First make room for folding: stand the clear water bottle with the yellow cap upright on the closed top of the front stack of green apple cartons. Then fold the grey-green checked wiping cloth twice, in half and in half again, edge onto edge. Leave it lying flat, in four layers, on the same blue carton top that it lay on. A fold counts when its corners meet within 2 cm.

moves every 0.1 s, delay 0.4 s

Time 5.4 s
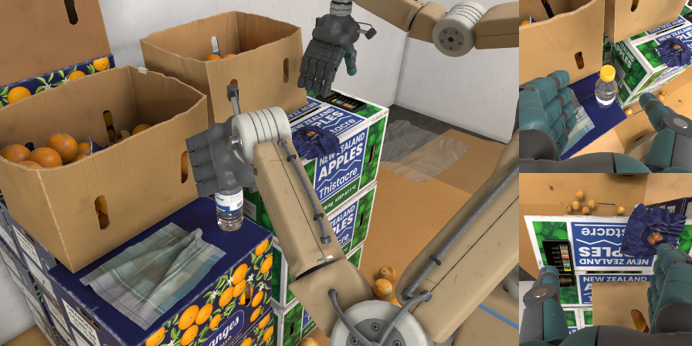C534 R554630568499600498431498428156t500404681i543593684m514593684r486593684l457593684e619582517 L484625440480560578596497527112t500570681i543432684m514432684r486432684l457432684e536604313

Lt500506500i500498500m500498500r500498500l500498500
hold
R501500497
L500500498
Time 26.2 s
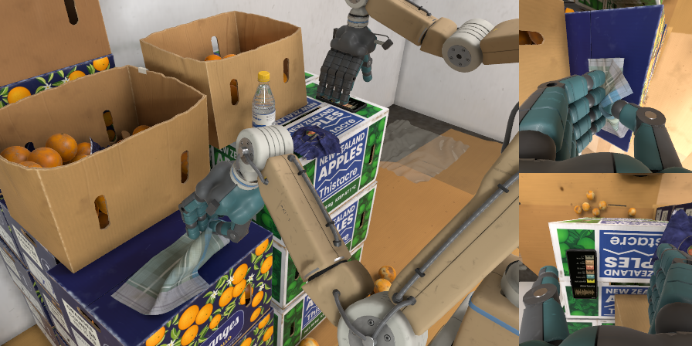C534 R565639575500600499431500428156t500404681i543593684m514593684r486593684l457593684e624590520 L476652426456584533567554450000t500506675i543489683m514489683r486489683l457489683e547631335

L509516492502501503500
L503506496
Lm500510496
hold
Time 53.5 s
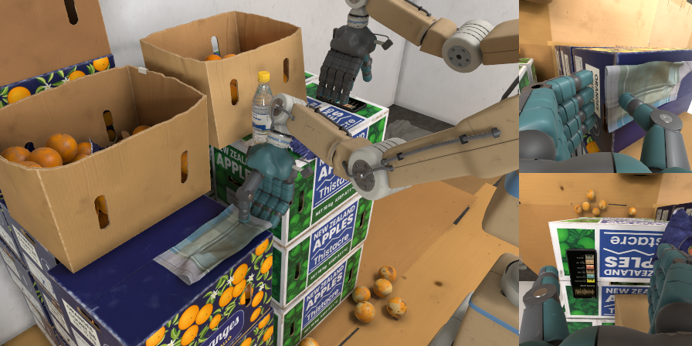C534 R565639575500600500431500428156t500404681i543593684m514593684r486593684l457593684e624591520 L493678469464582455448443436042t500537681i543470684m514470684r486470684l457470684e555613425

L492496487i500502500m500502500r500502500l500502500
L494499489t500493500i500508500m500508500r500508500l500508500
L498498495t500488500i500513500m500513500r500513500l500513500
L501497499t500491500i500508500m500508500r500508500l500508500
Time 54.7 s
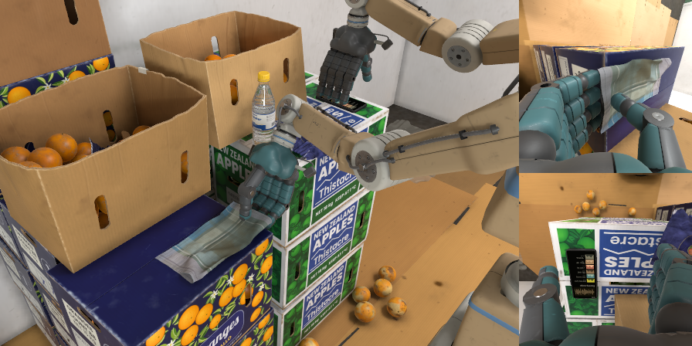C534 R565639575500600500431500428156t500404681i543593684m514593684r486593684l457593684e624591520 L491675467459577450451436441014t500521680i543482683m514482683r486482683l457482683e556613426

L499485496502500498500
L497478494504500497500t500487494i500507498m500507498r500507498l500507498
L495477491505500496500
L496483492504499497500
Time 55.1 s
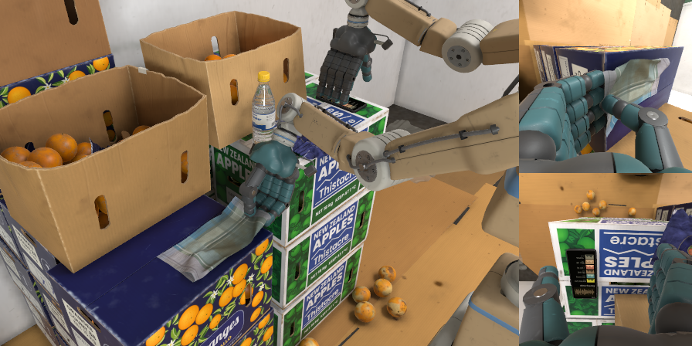C534 R565639575500600500431500428156t500404681i543593684m514593684r486593684l457593684e624591520 L491673467460577451451436441000t500508674i543488681m514488681r486488681l457488681e556613426

Lt500486494i500507498m500507498r500507498l500507498
Lt500486493
Lt500485493i500508497m500508497r500508497l500508497
hold
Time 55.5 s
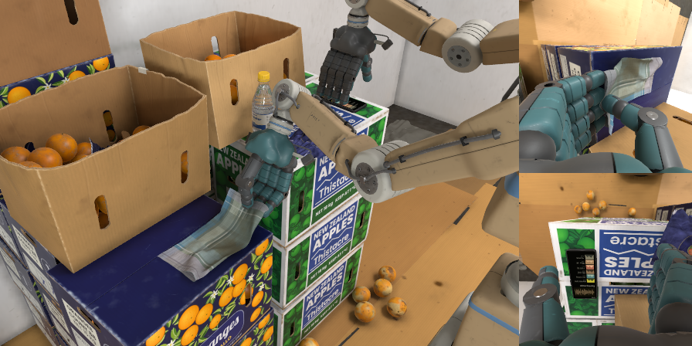C534 R565639575500600500431500428156t500404681i543593684m514593684r486593684l457593684e624591520 L490664465464582456448443436000t500508674i543489681m514488681r486488681l457489681e555617421

hold
L494491492508503499500
L488482485515505498500
L483479477520505497500
L478481472523505496500
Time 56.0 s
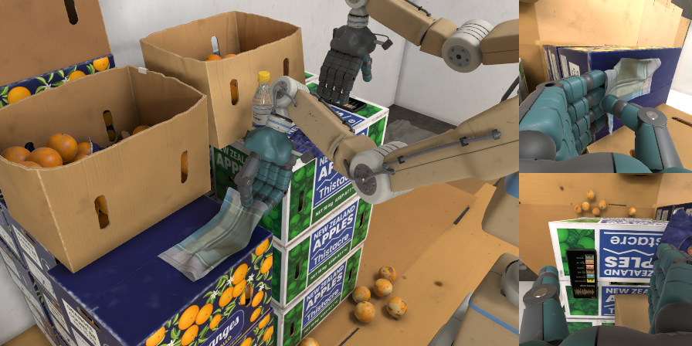C534 R565639575500600500431500428156t500404681i543593684m514593684r486593684l457593684e624591520 L490664465464582455448443436000t500508675i543489682m514489682r486489682l457489682e555617421

L474483468523504493500
L472488467519502487500
L471493467515500482500
L471498467512499477500
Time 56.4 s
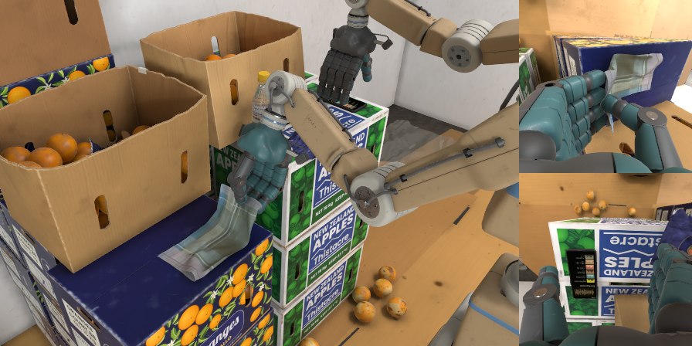C534 R565639575500600500431500428156t500404681i543593684m514593684r486593684l457593684e624591520 L485657459464591478442460429000t500508675i543489682m514489682r486489682l457489682e551627405

L471503467511500475500r500509497
L470508467512500474500
L472514468514501476500
L474520470517500480500m500509497
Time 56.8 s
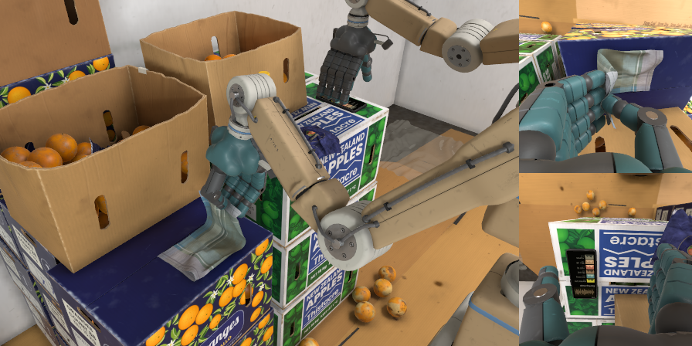C534 R565639575500600500431500428156t500404681i543593684m514593684r486593684l457593684e624591520 L473652447483598504436492424000t500508675i543489682m514489682r486489682l457489682e528621381

R501500498 L477525473518500484500
L481527477515499489500i500509497
L485525483511499493500t500484492l500508497
L492519489506500496500
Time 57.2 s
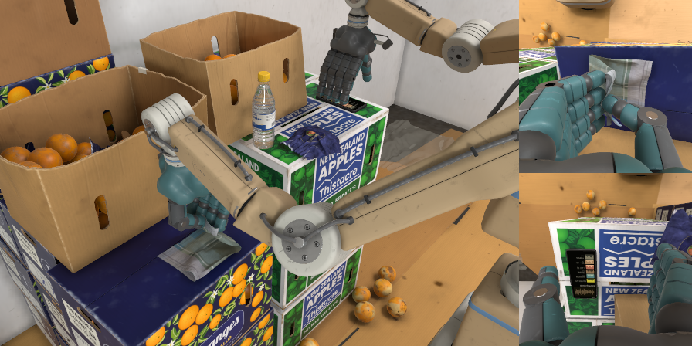C534 R565639575500600500431500428156t500404681i543593684m514593684r486593684l457593684e625591520 L462656434519596522438529427000t500508675i543489682m514489682r486489682l457489682e514607369

L497509495l500509497
hold
hold
L500501498500499500500
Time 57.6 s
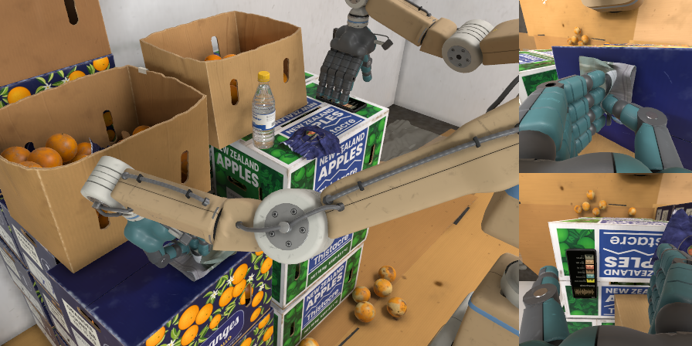C534 R565639575500600500431500428156t500404681i543593684m514593684r486593684l457593684e625591520 L455667426534585540446552435000t500508675i543489682m514489682r486489682l457489682e509599371

hold
hold
hold
L500504494500497500500
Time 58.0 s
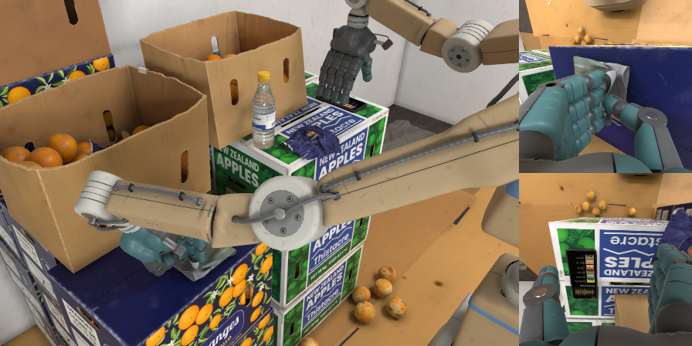C534 R565639575500600500431500428156t500404681i543593684m514593684r486593684l457593684e625591520 L454668426534585540445553435000t500508675i543489682m514489682r486489682l457489682e509598371

L500506490500495500500t500484492
L501505492500496500500t500491496i500505498m500505498r500505498l500505498
Lt500504502i500497500m500497500r500497500l500497500
Lt500513505i500492501m500492501r500492501l500492501
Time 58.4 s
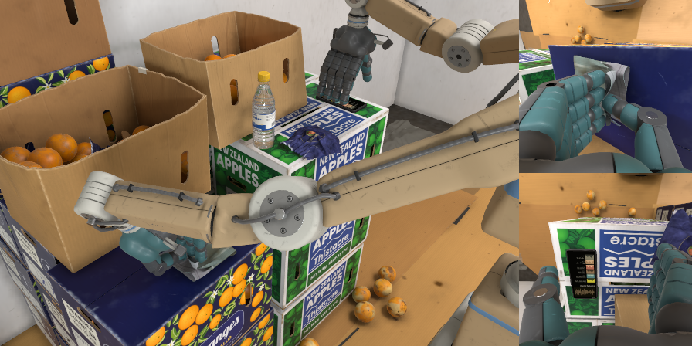C534 R565639575500600500431500428156t500404681i543593684m514593684r486593684l457593684e625591520 L454668425533585541447553434000t500508675i543489682m514489682r486489682l457489682e509599370

Lt500515505i500492501m500491501r500492501l500492501
Lt500514504r500493501
Lt500508503m500497501r500497501
Lt500504501
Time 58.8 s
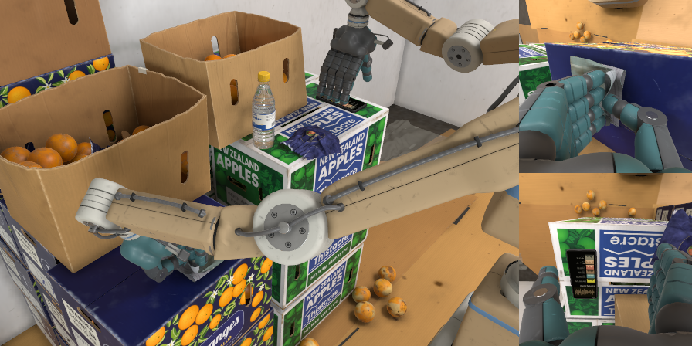C534 R565639575500600500431500428156t500404681i543593684m514593684r486593684l457593684e625591520 L454669424532585542449553432000t500510676i543487682m514487682r486487682l457487682e510601367

hold
hold
hold
hold
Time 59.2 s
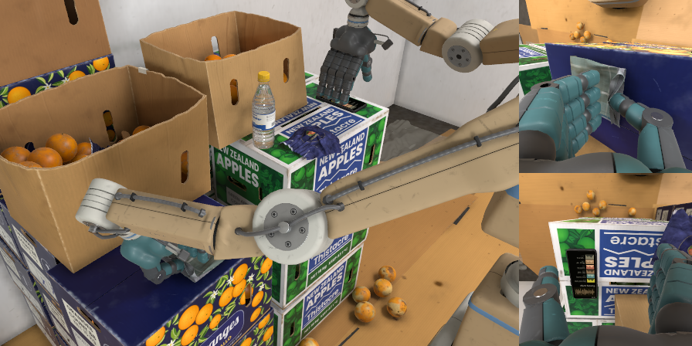C534 R565639575500600500431500428156t500404681i543593684m514593684r486593684l457593684e625591520 L454669424532585542449553432016t500522680i543480684m514480684r486480684l457480684e510601368

L501501497
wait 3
L496495494498500502500
L492489488496500504500t500504500i500497500m500497500r500497500l500497500
L495482486496500507500t500509500i500492500m500492500r500492500l500492500
L502478487497499509500t500512500i500489500m500489500r500489500l500489500
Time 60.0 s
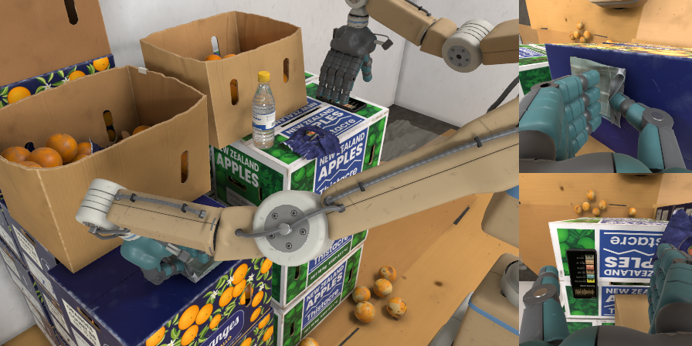C534 R565639575500600500431500428156t500404681i543593684m514593684r486593684l457593684e625591520 L454669423532585542449553432016t500522680i543480684m514480684r486480684l457480684e510601367

L506476488497499511500
L508472488497499513500
R500500498 L511468487497498515500
L513463485498498517500i500499500m500499500r500499500l500499500
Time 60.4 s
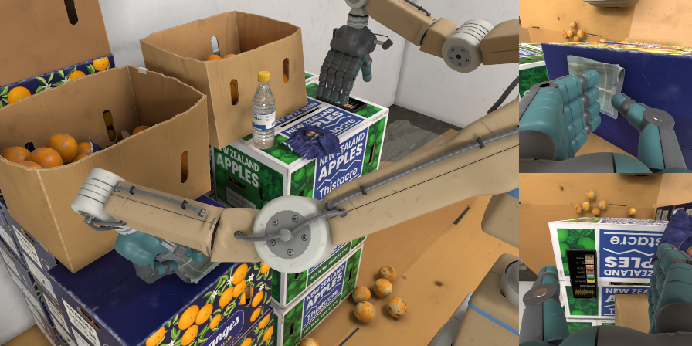C534 R565639575500600500431500428156t500404681i543593684m514593684r486593684l457593684e625591520 L452663419525589537446545429025t500526680i543476684m514476684r486476684l457476684e512604357

L515459483497498519500
L514463485497499517500
L508480491499500509500
L502495496
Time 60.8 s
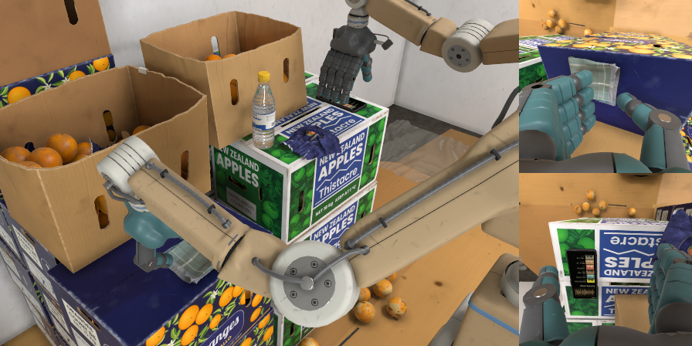C534 R565639575500600499431500428156t500404681i543593684m514593684r486593684l457593684e624591520 L456650414504594533440528425039t500534680i543469684m514469684r486469684l457469684e517605338

hold
hold
hold
L494516504495501498500
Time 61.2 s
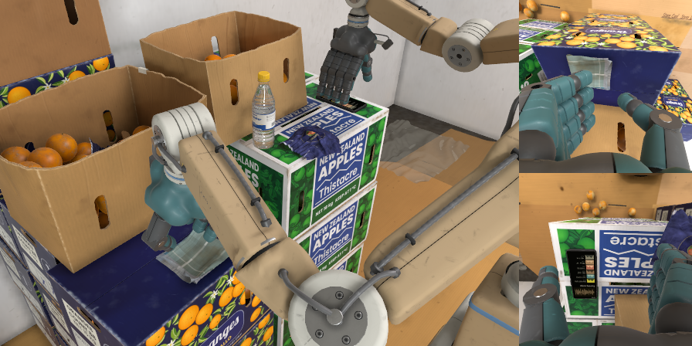C534 R565639575500600500431500428156t500404681i543593684m514593684r486593684l457593684e624591520 L460638410484594529437513424040t500535680i543469684m514469684r486469684l457469684e519600326

L489531511490502496500
L488538517488502494500
L489537516488502494500
L490538515487502494500
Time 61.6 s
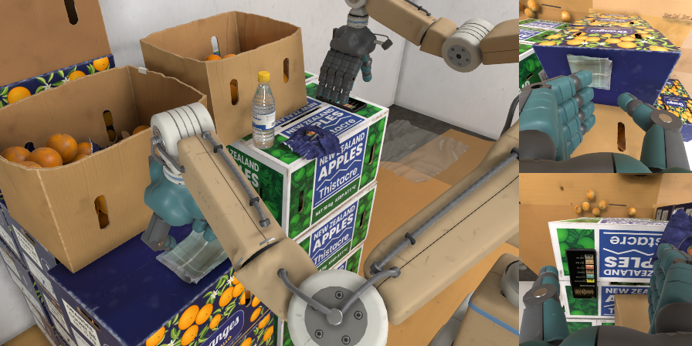C534 R565639575500600500431500428156t500404681i543593684m514593684r486593684l457593684e624591520 L460638410485595529437513424040t500535680i543469684m514469684r486469684l457469684e519602330

L491537515488502495500
L493532512490502497500
L495526507493502499500
L496520502497501500500
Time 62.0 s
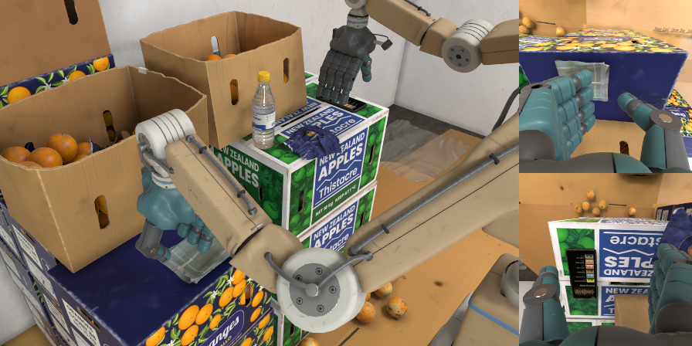C534 R565639575500600500431500428156t500404681i543593684m514593684r486593684l457593684e624591520 L454654416495599513435506424040t500535680i543469684m514469684r486469684l457469684e517611356

L497515500
L495509499
L493504499
L491502498
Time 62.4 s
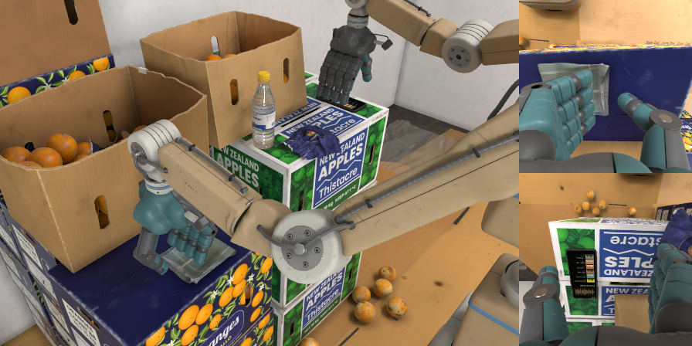C534 R565639575500600500431500428156t500404681i543593684m514593684r486593684l457593684e625591520 L451666421500600500433500426040t500535680i543469684m514469684r486469684l457469684e517611371

L492501498
L495501498
hold
R501500498
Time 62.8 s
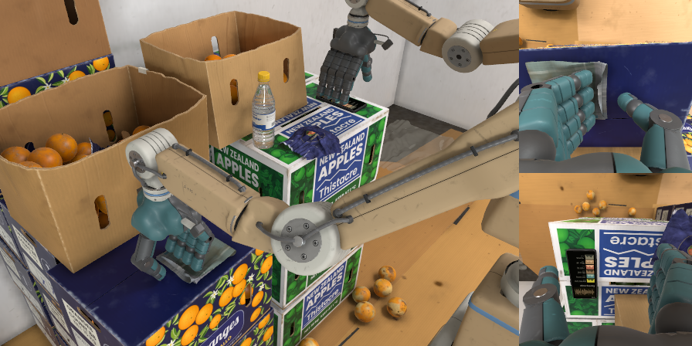C534 R565639575500600500431500428156t500404681i543593684m514593684r486593684l457593684e625591520 L449669421500600500433500426040t500535680i543469684m514469684r486469684l457469684e516610373

hold
hold
L499502498
L497502498
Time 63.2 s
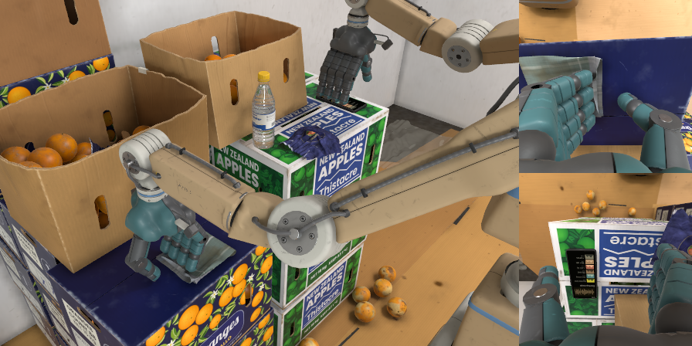C534 R565639575500600500431500428156t500404681i543593684m514593684r486593684l457593684e624591520 L447670420500600500433500425040t500535680i543469684m514469684r486469684l457469684e515609373

L495502497
L495501497
L495501496
L496500497
L497500498
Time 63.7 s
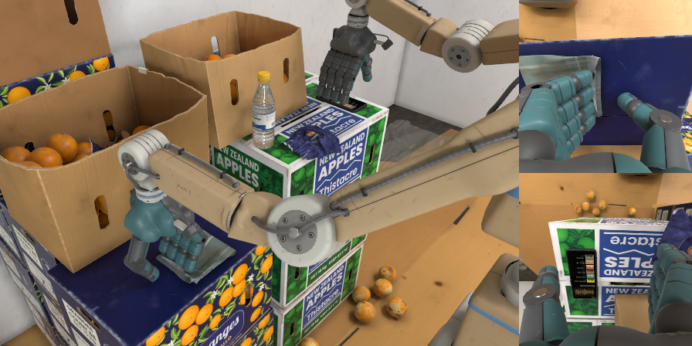C534 R565639575500600500431500428156t500404681i543593684m514593684r486593684l457593684e625591520 L445670420500600500433500425040t500535680i543469684m514469684r486469684l457469684e515608374

L499501498
hold
L501501498
hold
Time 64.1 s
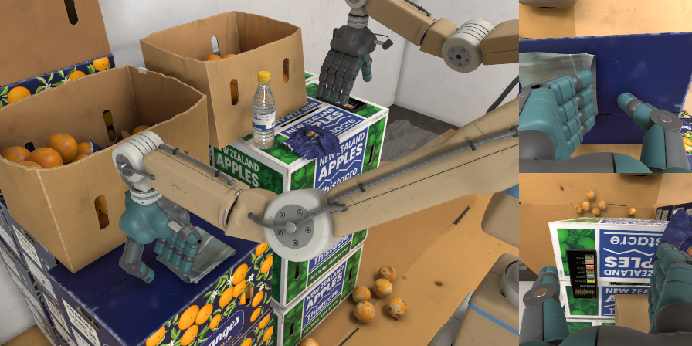C534 R565639575500600500431500428156t500404681i543593684m514593684r486593684l457593684e625591520 L444670420500600500433500425040t500535680i543469684m514469684r486469684l457469684e514606375

L499501499
L497501499
L495501500
L494501501
L494500502
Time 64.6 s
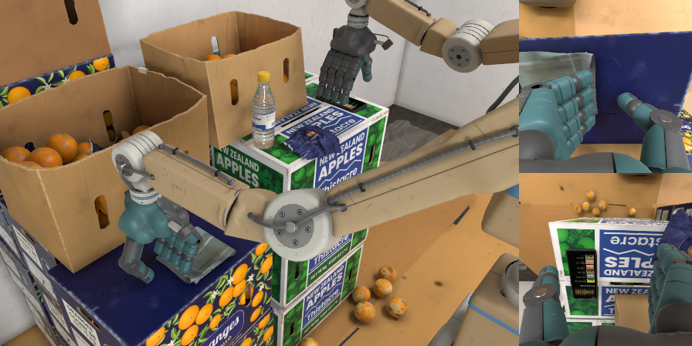C534 R565639575500600500431500428156t500404681i543593684m514593684r486593684l457593684e625591520 L444670419500600500433500425040t500535680i543469684m514469684r486469684l457469684e514606375

L494500503
L495501503
L495501503
L496501502
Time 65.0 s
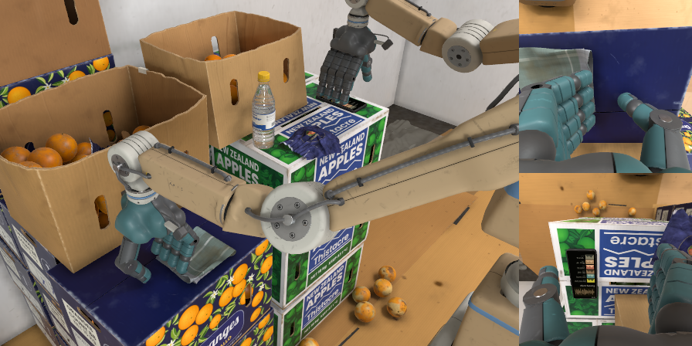C534 R565639575500600500431500428156t500404681i543593684m514593684r486593684l457593684e625591520 L441670420500600500433500425040t500535680i543469684m514469684r486469684l457469684e512603378

hold
hold
hold
L497501499
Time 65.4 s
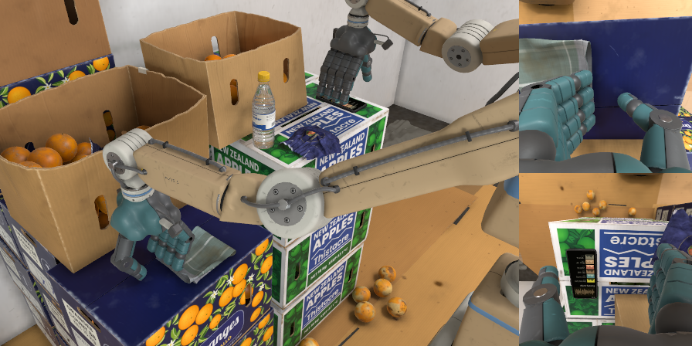C534 R565639575500600500431500428156t500404681i543593684m514593684r486593684l457593684e625591520 L438670422500600500433500425040t500535680i543469684m514469684r486469684l457469684e511600382

L494501501
L492501501
L493500498
L494497495
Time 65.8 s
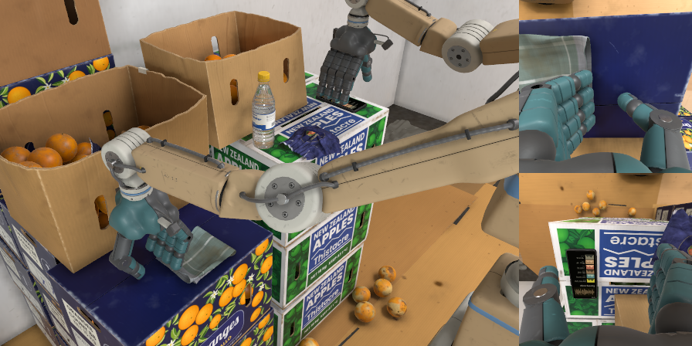C534 R565639575500600500431500428156t500404681i543593684m514593684r486593684l457593684e625591520 L438670422500600500433500425040t500535680i543469684m514469684r486469684l457469684e511599383

L494494492
L497487488502499501500
L501480484504499501500
L507477480506499501500
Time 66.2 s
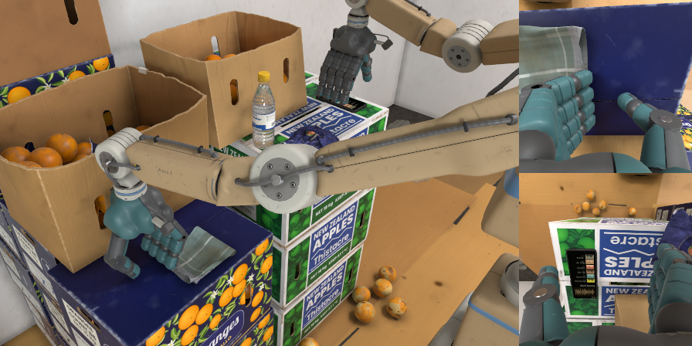C534 R565639575500600500431500428156t500404681i543593684m514593684r486593684l457593684e625591520 L435670423500600500433500425040t500535680i543469684m514469684r486469684l457469684e509593387

L510474481509498502500
L513472480511498502500
L515467477512497503500
L515466477512497502500
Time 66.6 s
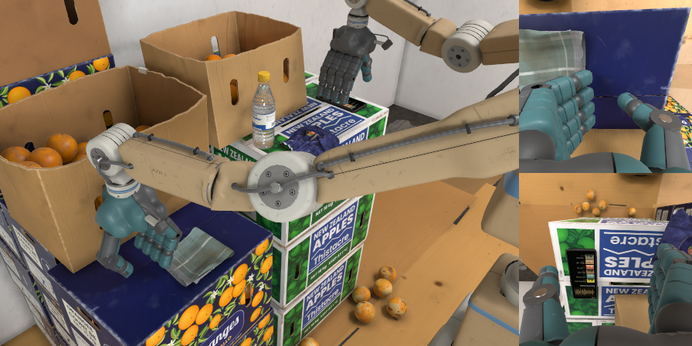C534 R565639575500600500431500428156t500404681i543593684m514593684r486593684l457593684e625591520 L434663418499600503434502425040t500535680i543469684m514469684r486469684l457469684e509598374

L510479484508499501500
L504494494
hold
hold
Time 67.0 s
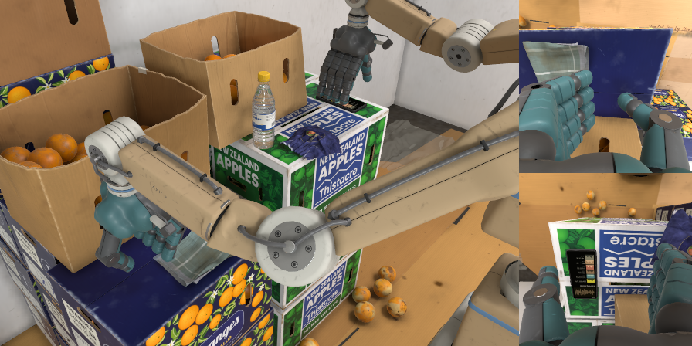C534 R565639575500600499431500428156t500404681i543593684m514593684r486593684l457593684e624591520 L439650410493598518437510423040t500535680i543469684m514469684r486469684l457469684e512601348

hold
hold
L500500497
hold
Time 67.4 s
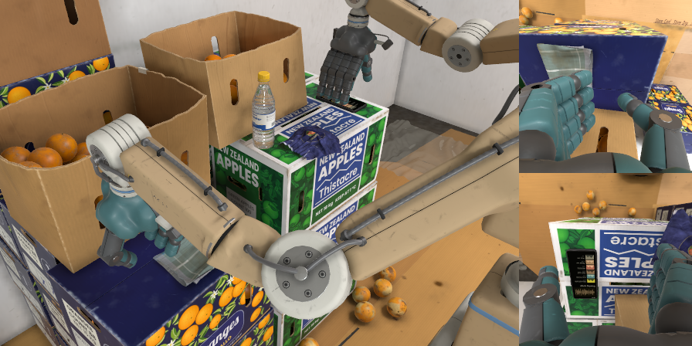C534 R565639576500600500431500428156t500404681i543593684m514593684r486593684l457593684e624591520 L441646408492597523437513424040t500535680i543469684m514469684r486469684l457469684e512601345

L500501497
hold
hold
L501504500500500499500
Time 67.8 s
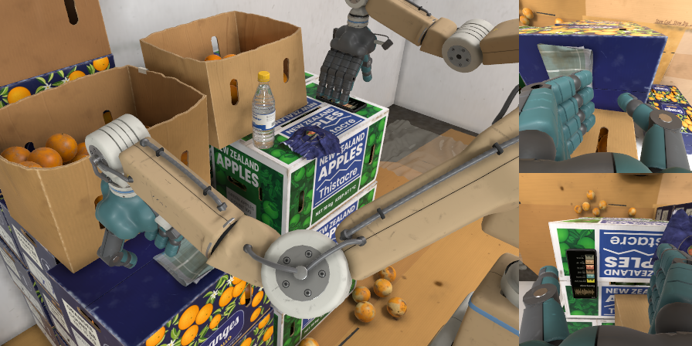C534 R565639575500600500431500428156t500404681i543593684m514593684r486593684l457593684e625591520 L441646407492597523437513424040t500535680i543469684m514469684r486469684l457469684e512600345

L506518505494501498500
L510533511488503497500
L513542515485504496500
L512541514485503496500
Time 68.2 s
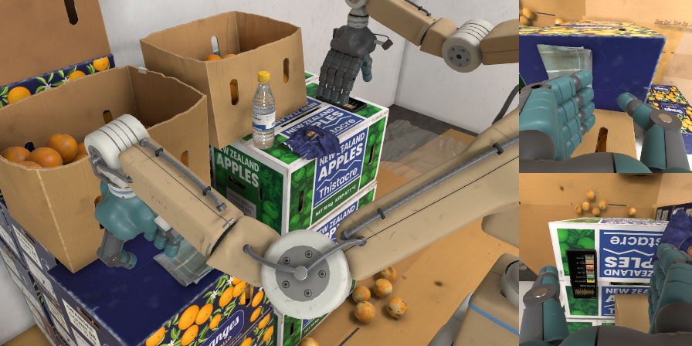C534 R565639575500600500431500428156t500404681i543593684m514593684r486593684l457593684e625591520 L441646407493597523437513424040t500535680i543469684m514469684r486469684l457469684e512601345

L509531509490502498500
L505521504495501499500
L503516500
L503513501
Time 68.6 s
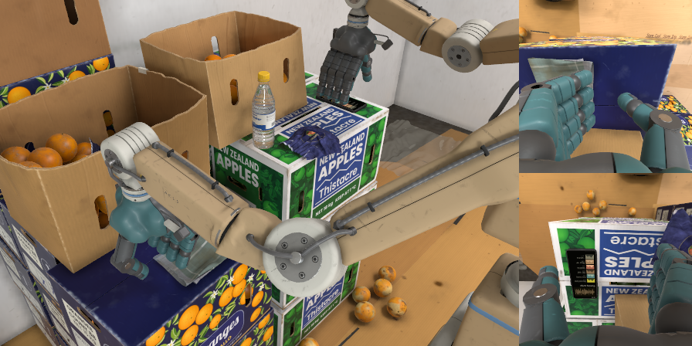C534 R565639575500600500431500428156t500404681i543593684m514593684r486593684l457593684e624591520 L445662413499600504434503425040t500535680i543469684m514469684r486469684l457469684e514607363

R500500498 L503508501
L504504502
L505502503
R501500498 L506501503
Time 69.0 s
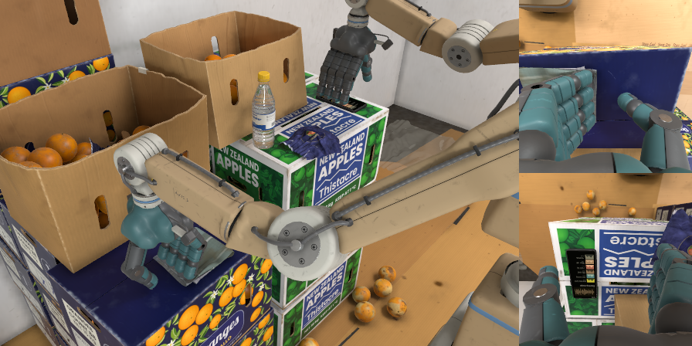C534 R565639575500600500431500428156t500404681i543593684m514593684r486593684l457593684e625591520 L447669414501600499433500425040t500535680i543469684m514469684r486469684l457469684e516609368

hold
hold
L500501499
hold
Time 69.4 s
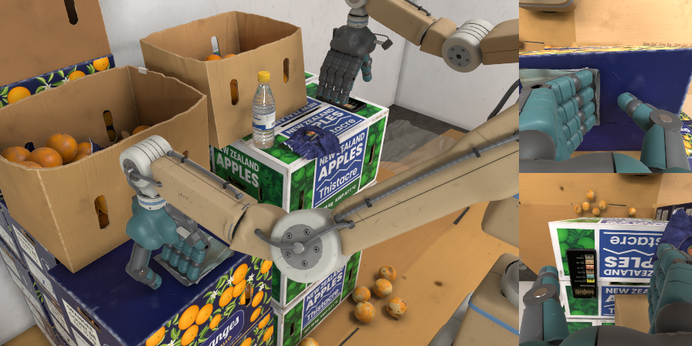C534 R565639575500600500431500428156t500404681i543593684m514593684r486593684l457593684e624591520 L449670416500600499433500426040t500535680i543469684m514469684r486469684l457469684e517611368

hold
hold
L500501499
L500501500
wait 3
L502501500
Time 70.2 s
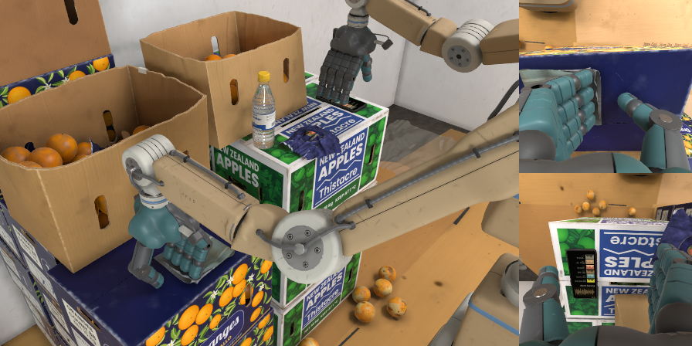C534 R565639575500600500431500428156t500404681i543593684m514593684r486593684l457593684e625591520 L449670416500600499433500425040t500535680i543469684m514469684r486469684l457469684e517611369

L504501502
L505501503
L504501503
L503501502
hold
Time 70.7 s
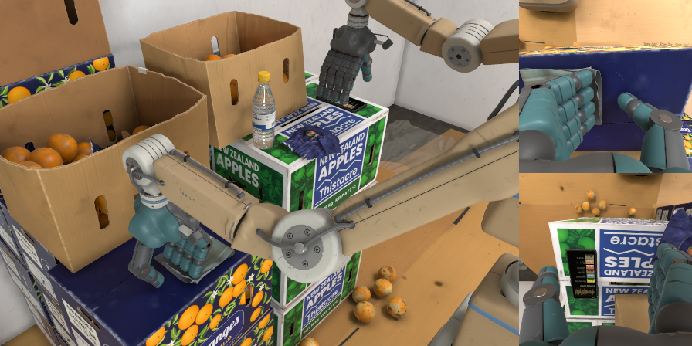C534 R565639575500600500431500428156t500404681i543593684m514593684r486593684l457593684e625591520 L450670417500600499433500425040t500535680i543469684m514469684r486469684l457469684e517611369

hold
L500501498
hold
L502501501
